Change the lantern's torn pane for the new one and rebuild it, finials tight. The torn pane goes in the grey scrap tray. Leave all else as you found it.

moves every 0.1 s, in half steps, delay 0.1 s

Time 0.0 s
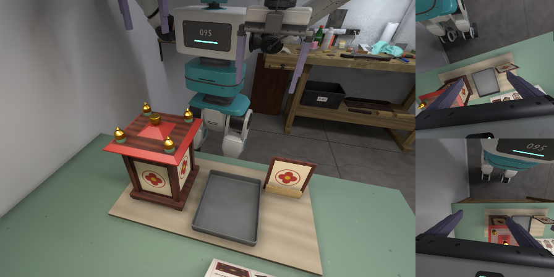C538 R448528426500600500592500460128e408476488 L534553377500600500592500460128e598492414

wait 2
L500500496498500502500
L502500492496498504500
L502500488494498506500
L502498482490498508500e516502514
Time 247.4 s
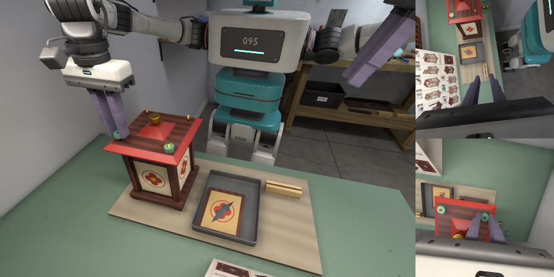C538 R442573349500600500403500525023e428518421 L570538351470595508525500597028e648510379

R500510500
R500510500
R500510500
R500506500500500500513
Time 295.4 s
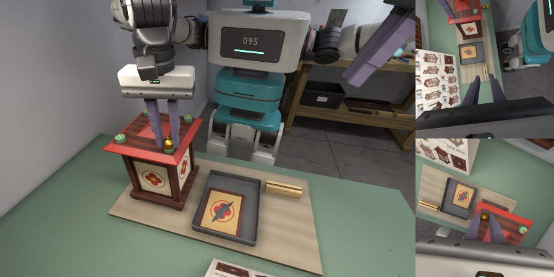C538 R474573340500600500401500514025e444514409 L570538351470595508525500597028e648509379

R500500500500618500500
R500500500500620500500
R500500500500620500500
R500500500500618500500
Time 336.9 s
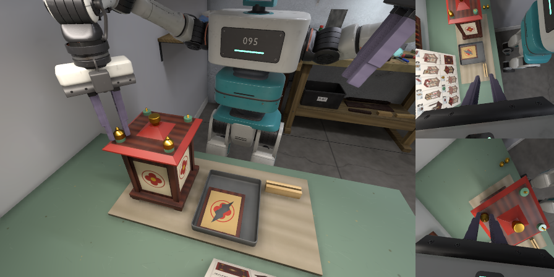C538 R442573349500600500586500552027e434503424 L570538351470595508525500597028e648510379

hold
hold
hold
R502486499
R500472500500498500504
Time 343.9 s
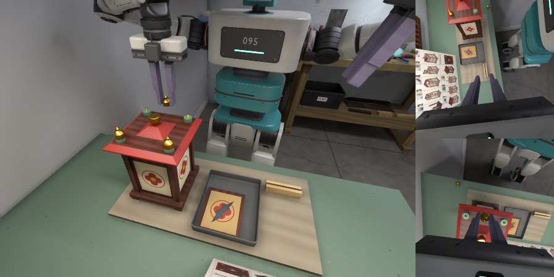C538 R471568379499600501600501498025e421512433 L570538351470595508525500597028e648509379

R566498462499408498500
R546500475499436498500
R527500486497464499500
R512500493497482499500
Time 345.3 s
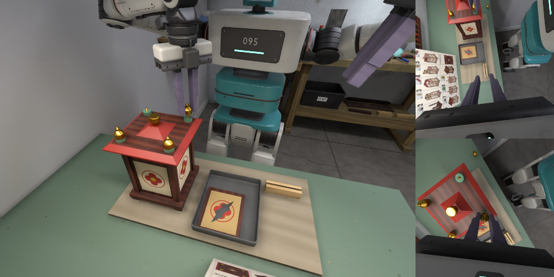C538 R483570372500600500583500556025e428515423 L570538351470595508525500597028e648510379

R500516500
R499512498
R500506500
hold
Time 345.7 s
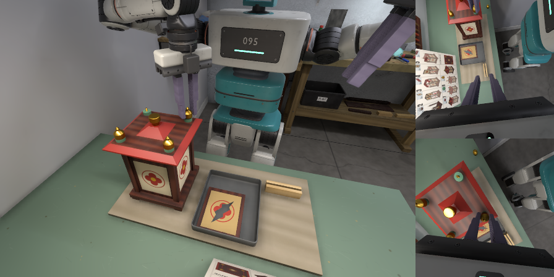C538 R483572372500600500582500557025e428516422 L570538352470595508525500597028e648509379

hold
R500506500500550500500e500490504
R500506500500598500500
R500506500500616500500
R500506500500620500500e504480507
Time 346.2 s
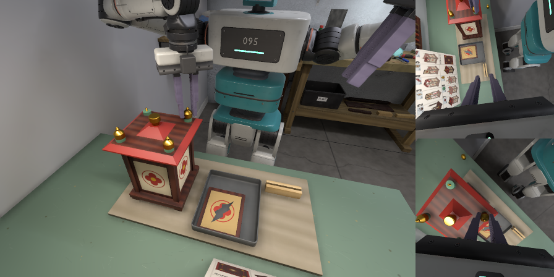C538 R483572372500600500599500514025e428513423 L570538352470595508525500597028e648509379

R500506500500620500500
R500506500500620500500
R500506500500620500500e505476509
R500506500500620500500
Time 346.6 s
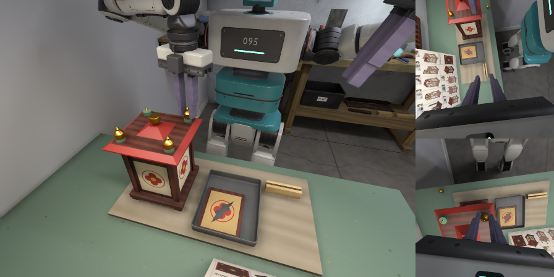C538 R483572372500600500573500431025e429508425 L570538352470595508525500597028e648509379

R500506500500620500500
R500506500500620500500e506476510
R500506500500620500500
R500506500500620500500
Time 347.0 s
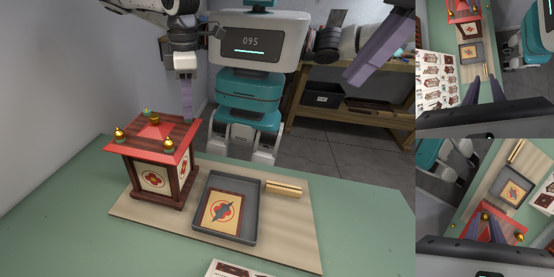C538 R483572372500600500504500400025e431504426 L570538351470595508525500597028e648509379

R498506501500620500500e511474510
R498506501500620500500
R498506501500622500500
R498506501500622500500e518470510
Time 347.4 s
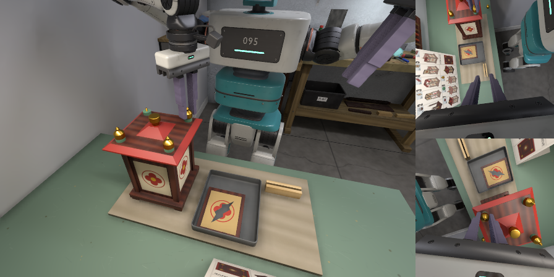C538 R483572372500600500417500443025e433498429 L570538352470595508525500597028e648509379

R498506501500620500500
R498506501500620500500
R498506501501620502500
R498506501501620502500e528464508
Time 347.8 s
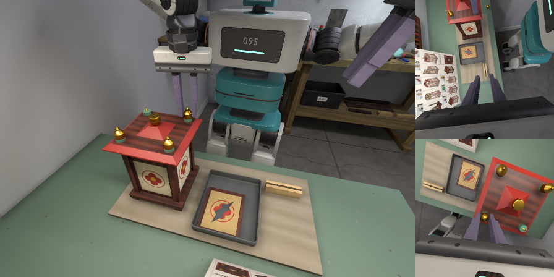C538 R483572372501600500404501529025e437491431 L570538352470595508525500597028e648510379

R498506501500620500500
R498506501500620500500
R497504499500620500500
R497506499501614502510e524482504
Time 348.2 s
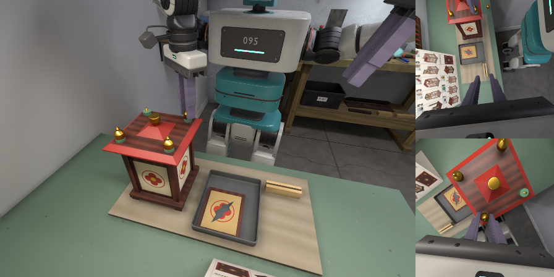C538 R483572372501600500463501593025e444484433 L570538352470595508525500597028e648509379

R497506499501582502508e504500500
R497506499500540500500e490510495
R497504499500488500500
R498504501500442500500
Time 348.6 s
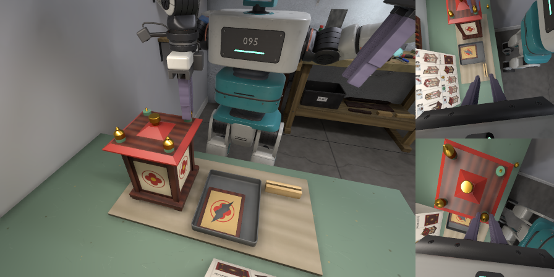C538 R483573372500600500509500600031e443485433 L570538352470595508525500597028e648509379

R500502500500408500500
R500500500501390502500
R500500500501382502500
R502500499500382500500
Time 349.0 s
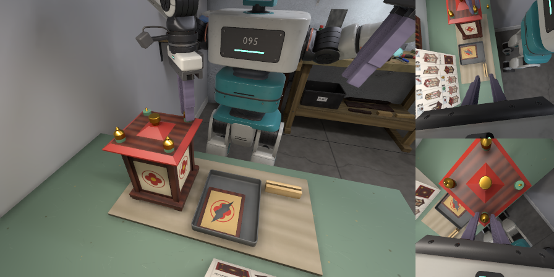C538 R482573372500600500451500587033e438490431 L570538351470595508525500597028e648509379

R500500500500382500500
R500500500500382500500e483528491
R500500500500382500500
R500500500500380500500
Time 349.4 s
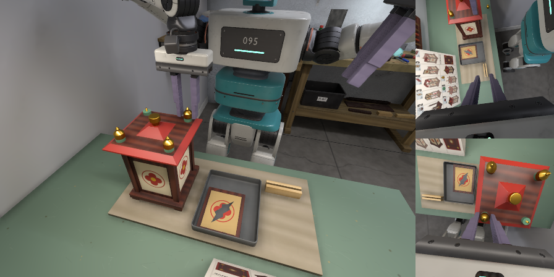C538 R482573372500600500400500505033e433498428 L570538351470595508525500597028e648509379

R500502500500380500500e489524490
R500502500500382500500
R500500500500382500500
R500500500501382502500
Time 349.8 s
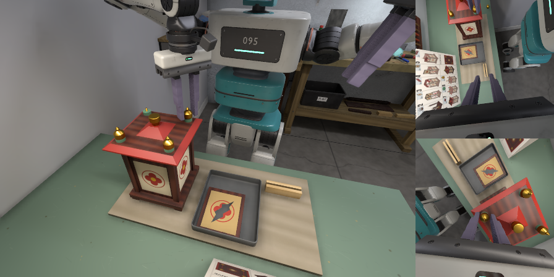C538 R482573372500600499434500425033e430504427 L570538351470595508525500597028e648509379

R500500500501382502500e497520490
R500500500502382499500e498510497
R500500500502382499500
R500500500500382500500
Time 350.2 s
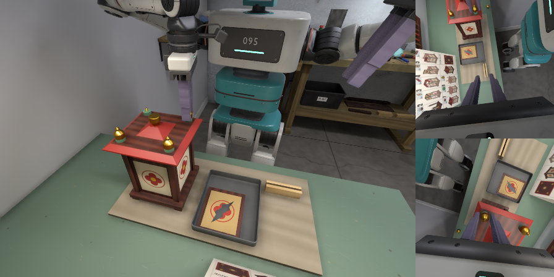C538 R482573372500600500516500401033e429508425 L570538351470595508525500597028e648509379

R500500500500380500500e496518493
R500500500500380500500
R502500499500382500500
R500500500501382502500e498518492
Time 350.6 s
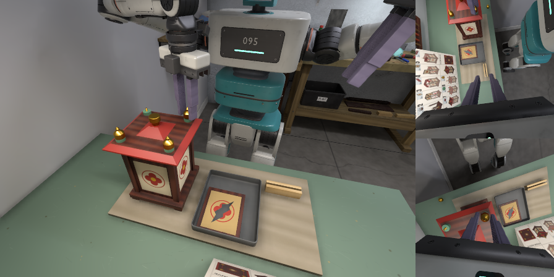C538 R482573372500600500582500442033e428512424 L570538351470595508525500597028e648509379

R500500500501382502500
R501500502500388500486
R500500500500420500500
R500500500500462500500
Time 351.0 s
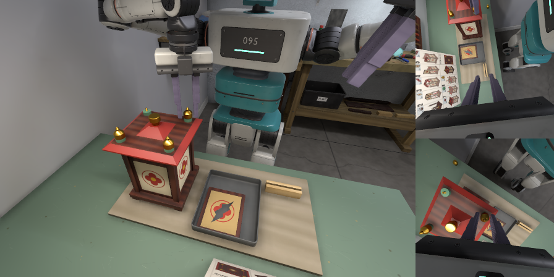C538 R483573372500600500595500532033e427517422 L570538351470595508525500597028e648509379

R502500499500514500500e502490503
R500500500500560500500
R500500500500594500500
R500500500500612500500
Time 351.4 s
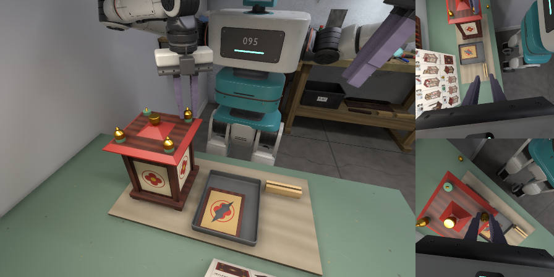C538 R483573372500600500599500512025e428515423 L570538351470595508525500597028e648510379

R500500500498616501500e504476507
R500500500500618500500
R500500500500620500500
R500500500500620500500e507476508
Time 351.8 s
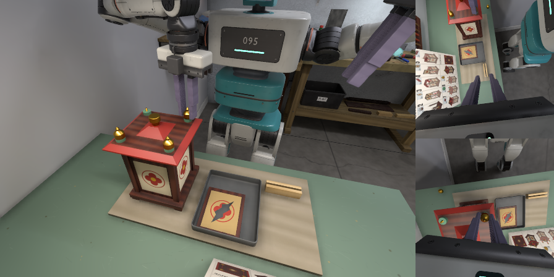C538 R483573372500600500572500431025e429510424 L570538351470595508525500597028e648509379

R500500500500618500500
R500500500500618500500
R500500500500618500500e508476509
R500500500500618500500
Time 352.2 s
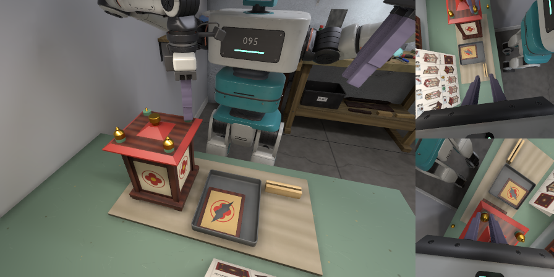C538 R483573372500600500491500400025e430505426 L570538351470595508525500597028e648509379

R500500500500620500500
R498500501500620500500e511472510
R498500501500618500500
R498500501500618500500
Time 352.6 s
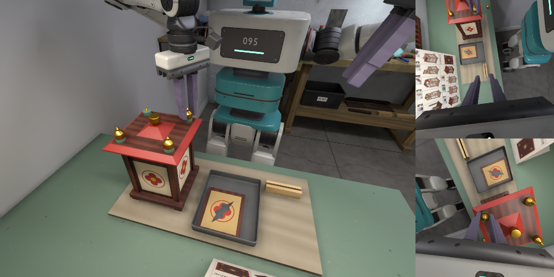C538 R483573372500600500417500445025e432500428 L570538351470595508525500597028e648509379

R498500501500618500500e517470509
R500500500500618500500
R500500500500618500500
R498500501500620500500
